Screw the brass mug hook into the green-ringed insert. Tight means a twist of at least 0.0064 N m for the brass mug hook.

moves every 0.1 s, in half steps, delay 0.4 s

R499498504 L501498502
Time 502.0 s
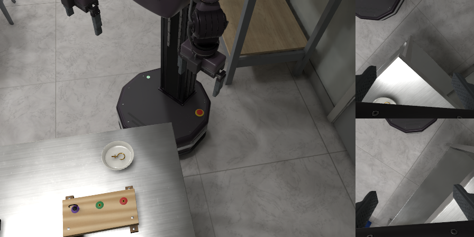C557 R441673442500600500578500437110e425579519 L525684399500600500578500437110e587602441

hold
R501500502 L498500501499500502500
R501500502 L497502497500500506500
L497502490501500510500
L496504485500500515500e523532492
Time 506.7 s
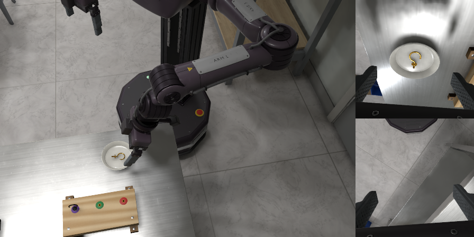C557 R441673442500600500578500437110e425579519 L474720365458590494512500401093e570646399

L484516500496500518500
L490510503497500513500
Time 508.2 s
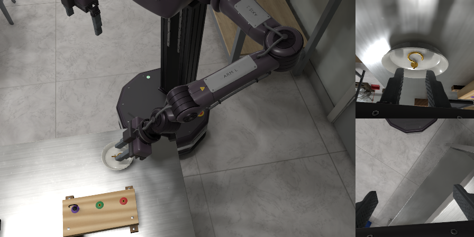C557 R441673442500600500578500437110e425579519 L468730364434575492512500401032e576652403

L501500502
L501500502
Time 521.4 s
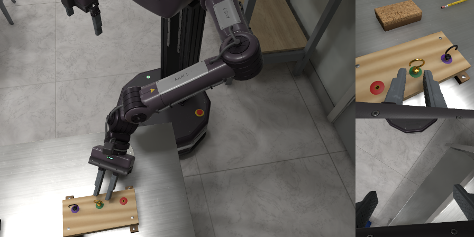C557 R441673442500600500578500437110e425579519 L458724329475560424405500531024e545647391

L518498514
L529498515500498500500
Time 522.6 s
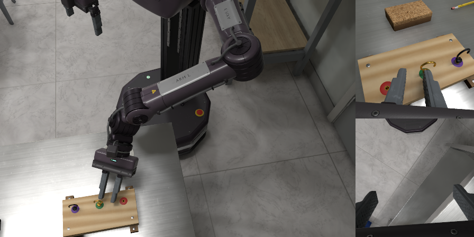C557 R442673442500600500578500437110e425579519 L463724327479560423404500527024e547648391

L500498492
L498498494
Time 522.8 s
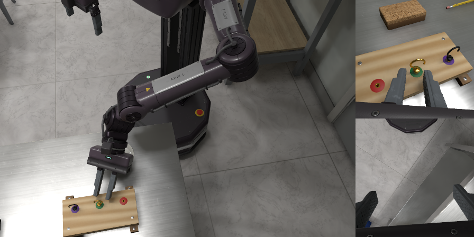C557 R441673442500600500578500437110e425579519 L459724329479560423404500527024e543648391

L497498495
hold
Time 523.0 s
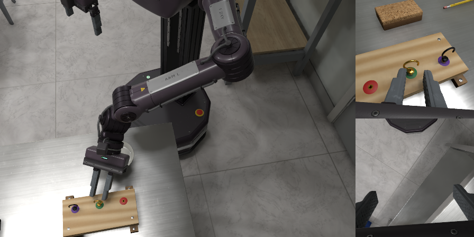C557 R441673442500600500577500437110e425579519 L458724327479560423404500526024e542647390

hold
L498498494
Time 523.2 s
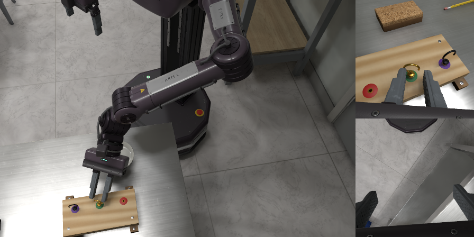C557 R442673442500600500578500437110e425579519 L458724326479560423404500526024e542647390

hold
hold
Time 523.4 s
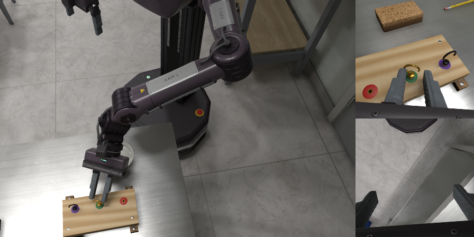C557 R442673442500600500578500437110e425579519 L458724326479561423404500526024e542648390

L503492503
L506484515498500501540
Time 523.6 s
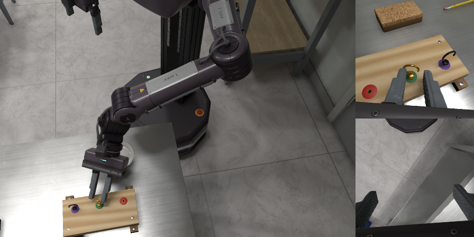C557 R441673442500600500578500437110e425579519 L458724326479561423404500526024e542648390

L509470533498500501540
L513456548498500501540
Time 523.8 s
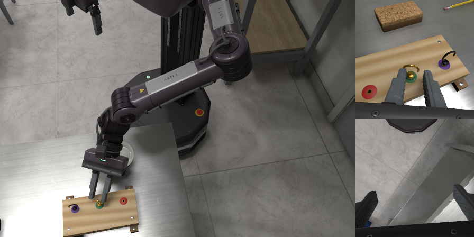C557 R441673442500600500578500437110e425579519 L458724326479561423404500526024e542648390

L513448555500500500540
L514446552500500500540
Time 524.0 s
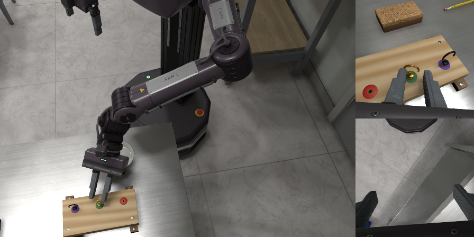C557 R441673442500600500578500437110e425579519 L458723326479560423404500526024e542647390

L511448543500500500540
L509456535499500498540
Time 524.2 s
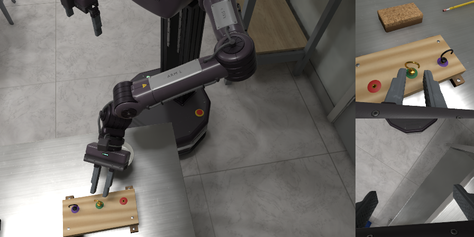C557 R441673441500600500578500437110e425579519 L460718332479560423404500526024e546646391

L507468525499500498540
L502480516500500500540
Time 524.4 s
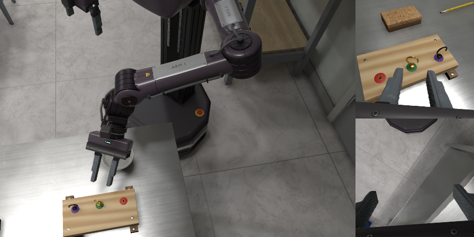C557 R442673442500600500578500437110e425579519 L461713338479560423404500527048e549644392

L500490508500500500540
L501494504500500500531
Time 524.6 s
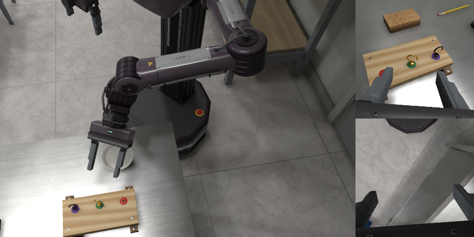C557 R442673442500600500578500437110e425579519 L462708341479560423404500527064e551643392

hold
hold
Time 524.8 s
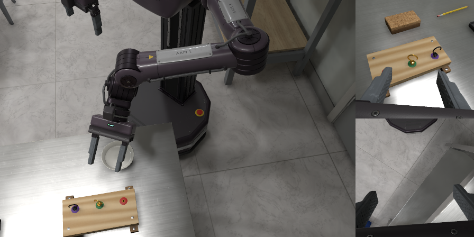C557 R441673442500600500578500437110e425579519 L463706343478560423404500527080e551643392

hold
hold
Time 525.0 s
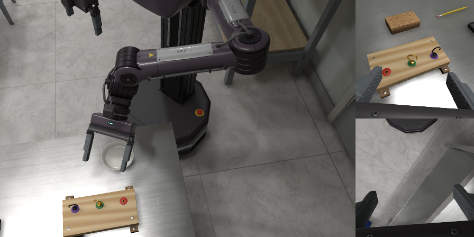C557 R441673442500600500578500437110e425579519 L463705343479560423404500527108e551643392

hold
hold
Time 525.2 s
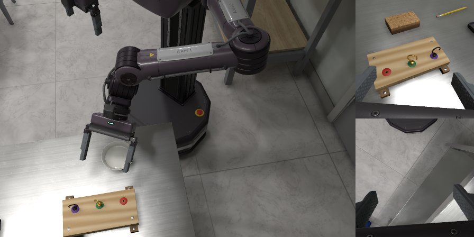C557 R441673442500600500578500437110e425579519 L463705343478560423404500527110e551643392

hold
hold
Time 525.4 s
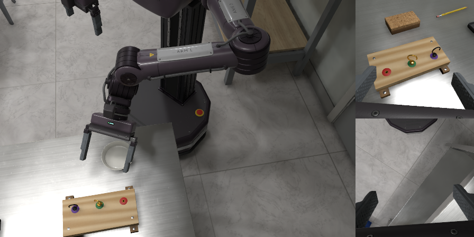C557 R441673442500600500578500437110e425579519 L463705343478560423404500527110e551643392

hold
hold
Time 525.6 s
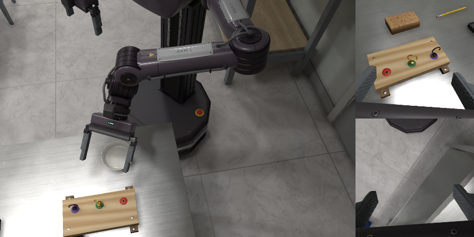C557 R441673442500600500578500437110e425579519 L463705343478560423404500527110e551643392

hold
hold
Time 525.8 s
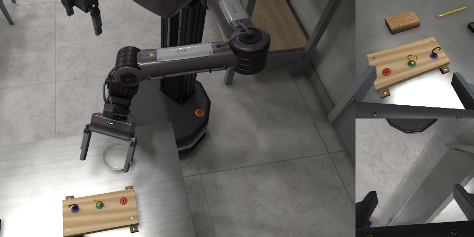C557 R441673442500600500578500437110e425579519 L463705343478560423404500527110e551643392

done
